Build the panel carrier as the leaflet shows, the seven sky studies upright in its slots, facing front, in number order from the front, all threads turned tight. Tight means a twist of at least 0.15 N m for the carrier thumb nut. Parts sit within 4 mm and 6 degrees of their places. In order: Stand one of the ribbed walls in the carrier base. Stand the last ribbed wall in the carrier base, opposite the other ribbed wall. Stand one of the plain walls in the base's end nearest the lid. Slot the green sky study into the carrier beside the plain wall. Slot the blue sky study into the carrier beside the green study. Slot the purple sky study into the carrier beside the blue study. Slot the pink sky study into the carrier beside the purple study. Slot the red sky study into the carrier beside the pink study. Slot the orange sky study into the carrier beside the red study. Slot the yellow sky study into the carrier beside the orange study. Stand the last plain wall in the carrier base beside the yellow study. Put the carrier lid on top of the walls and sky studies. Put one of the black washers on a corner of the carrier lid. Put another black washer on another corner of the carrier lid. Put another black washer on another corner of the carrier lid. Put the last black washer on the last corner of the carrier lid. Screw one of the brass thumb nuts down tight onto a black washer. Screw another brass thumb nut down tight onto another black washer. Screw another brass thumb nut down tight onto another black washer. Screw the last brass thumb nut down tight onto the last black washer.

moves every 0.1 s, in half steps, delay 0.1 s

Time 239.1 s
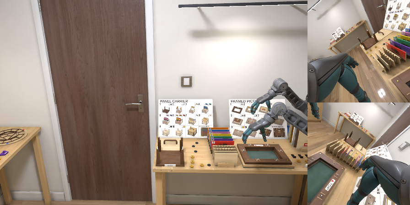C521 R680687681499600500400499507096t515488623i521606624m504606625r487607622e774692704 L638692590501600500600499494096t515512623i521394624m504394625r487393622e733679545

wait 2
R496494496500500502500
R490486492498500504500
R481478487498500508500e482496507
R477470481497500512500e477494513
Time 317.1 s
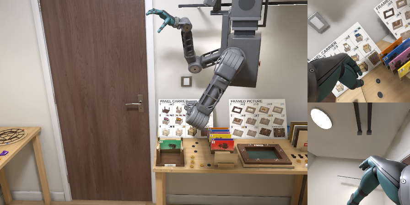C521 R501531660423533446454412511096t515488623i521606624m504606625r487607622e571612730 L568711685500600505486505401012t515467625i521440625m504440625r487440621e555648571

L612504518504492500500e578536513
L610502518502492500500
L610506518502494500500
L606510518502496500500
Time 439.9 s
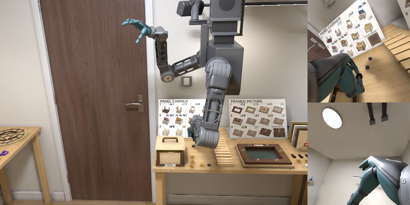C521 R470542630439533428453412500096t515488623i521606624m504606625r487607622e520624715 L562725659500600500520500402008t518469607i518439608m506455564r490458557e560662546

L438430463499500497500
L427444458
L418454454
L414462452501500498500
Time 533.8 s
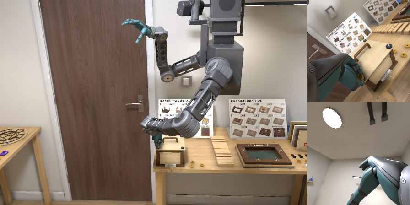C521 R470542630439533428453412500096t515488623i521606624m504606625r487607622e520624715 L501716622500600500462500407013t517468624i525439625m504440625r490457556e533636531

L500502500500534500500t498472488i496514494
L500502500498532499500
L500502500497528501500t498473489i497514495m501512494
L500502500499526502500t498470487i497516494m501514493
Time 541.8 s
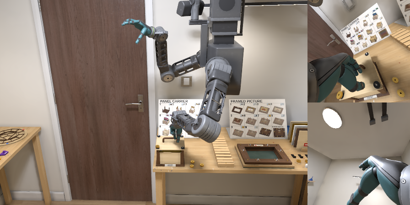C521 R470542630439533428453412500096t515488623i521606624m504606625r487607622e520623715 L533706625500600499524499403028t515475625i524432625m506432626r490459566e557637516

L529502503502462501500
L529502503500462500500e544520503
L527500503500462500500e544522506
L528502502500462500500
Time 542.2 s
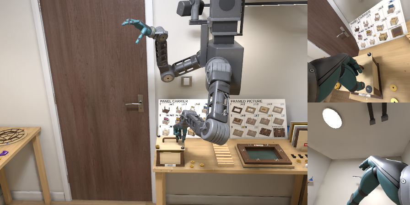C521 R470542630439533428453412500096t515488623i521606624m504606625r487607622e520623715 L539706625500600500547500411028t515475625i524432625m506432626r490459566e564640516

L529504503500462500500
L528506502500462500500
L528506502500462500500
L528506502500462500500
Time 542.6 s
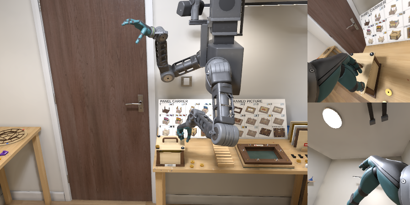C521 R470542630439533428453412500096t515488623i521606624m504606625r487607622e520623715 L545707626500600500569500428028t515475625i524432625m506432626r490459566e576645519

L528506502500462500500
L528508502499462502500
L529510503499464502500
L529512503500464500500e551518532
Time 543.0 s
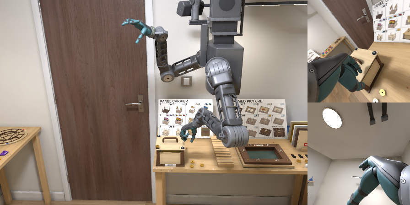C521 R470542630439533428453412500096t515488623i521606624m504606625r487607622e520623715 L551708626500600500587500450028t515475625i524432625m506432626r490459566e588650524

L528516502500462500500e548516532
L528522502500462500500
L527542503500466500500
L522566503500470500500
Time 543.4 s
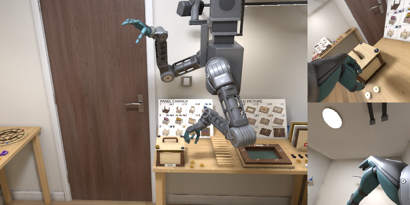C521 R470542630439533428453412500096t515488623i521606624m504606625r487607622e520623715 L557714627500600500598500478028t515475625i524432625m506432626r490459566e602654533

L518588502500476500500
L513600502500482500500e510518536
L509594501500488500500e500518532
L504578501500494500500e497516527
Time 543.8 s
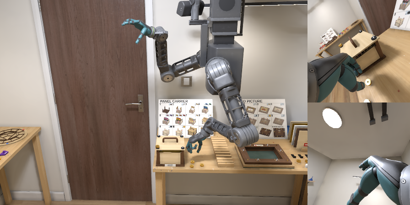C521 R470542630439533428453412500096t515488623i521606624m504606625r487607622e520623715 L560732627500600500600500492028t515475625i524432625m506432626r490459566e605656539

L502552501500496500500
L500526500
hold
hold
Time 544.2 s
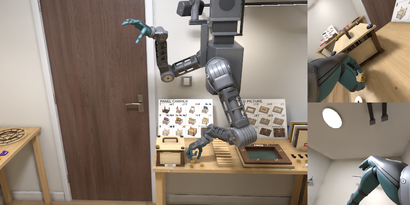C521 R470542630439533428453412500096t515488623i521606624m504606625r487607622e520624715 L561741627500600500600500494028t515475625i524432625m506432626r490459566e605659543

hold
hold
hold
L501500498
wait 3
L491508499
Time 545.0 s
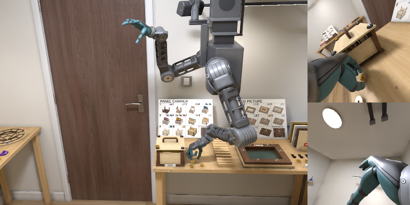C521 R470542630439533428453412500096t515488623i521606624m504606625r487607622e520624715 L561741627500600500600500494028t515475625i524432625m506432626r490459566e605659543

L484516499
L483522500500502500500
L487524501
L493524500
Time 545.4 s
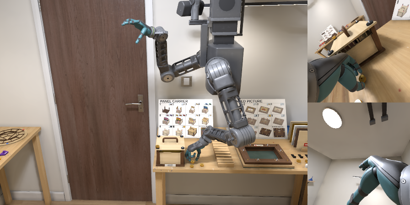C521 R470542630439533428453412500096t515488623i521606624m504606625r487607622e520624715 L558744627500600500600500493028t515475625i524432625m506432626r490459566e603660544

L497520501
L500512500
hold
hold
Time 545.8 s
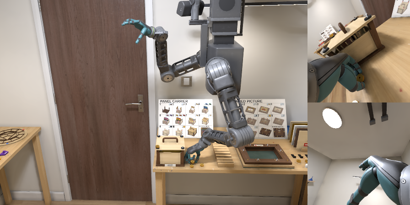C521 R470542630439533428453412500096t515488623i521606624m504606625r487607622e520624715 L557748627500600500600500493028t515475625i524432625m506432626r490459566e602661545

Lt500494499i500504500m500506499
hold
Lt500495500i500505500m500505500
Lt500494498i499503499m500502499
Lt502481493i499508497m499508496r500500498
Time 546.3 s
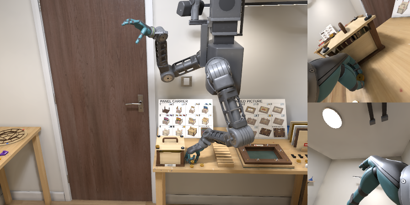C521 R470542630439533428453412500096t515488623i521606624m504606625r487607622e520624715 L557748627500600500600500493020t515470624i524435625m507436625r490459566e602661545

Lt503471488i498513495m499513493r500500497
Lt503475490m499512495
Lt502476491i498514496m500512495r500500497
Lt502482494i498511497m500510497r500500497
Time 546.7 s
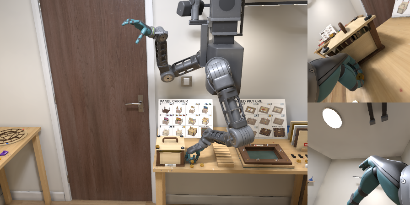C521 R470542630439533428453412500096t515488623i521606624m504606625r487607622e520624715 L557748627500600500600500493015t515467623i524436625m506438624r490459563e602661545

Lt501482494i498510497m500509497
Lt501484495i498509498m500508497r500499497
Lt501487496i498507498m500506497
L500494500t501489497i499506498m500505498r500499497
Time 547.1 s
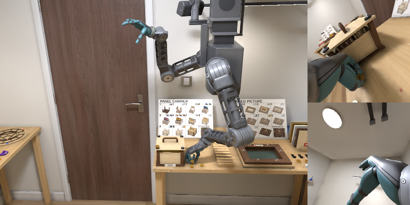C521 R470542630439533428453412500096t515488623i521606624m504606625r487607622e520624715 L557748627500600500600500493016t515468624i524436625m506438625r490459559e602661545

L502486501t501490497i499505498m500504498
L511474498t500490497r500499498
L520462499
L514442500t501488496i499507498m500506498r500499499e509486480
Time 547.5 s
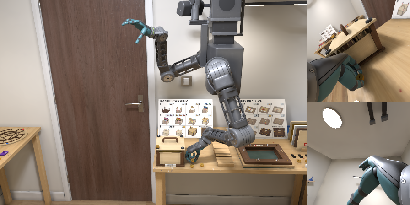C521 R470542630439533428453412500096t515488623i521606624m504606625r487607622e520624715 L558745627500600500600500493017t515468624i524436625m506437625r490458557e603660544

L502422501t501486496e505486479
L493406503i499508498e506486480
L492400504t501484495i498509498m500508497e507488486
L483400510t502482494i498510497m500510496e505496496
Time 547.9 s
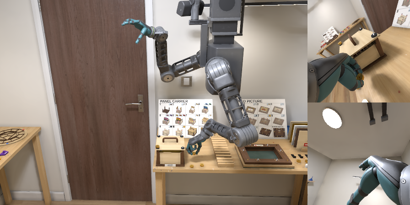C521 R470542630439533428453412500096t515488623i521606624m504606625r487607622e520624715 L559729627500600500600500493016t515468624i524436625m506437625r490457556e605657540

L470406516t502481493i498511496e499506509
L448422528e487522530
L428438539t502482494i498510497e475536551
L415456547t501485495i498508498m500507497e463542566
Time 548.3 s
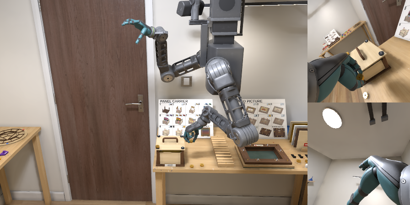C521 R470542630439533428453412500096t515488623i521606624m504606625r487607622e520624715 L553710631500600500600500493016t515468624i524437625m506438625r490457556e605658541

L412470549t501489497i499506499m500506498e455542571
L410482551e448538574
L408490551t501490497m500505498e444532573
L408496551i499506498e440524571
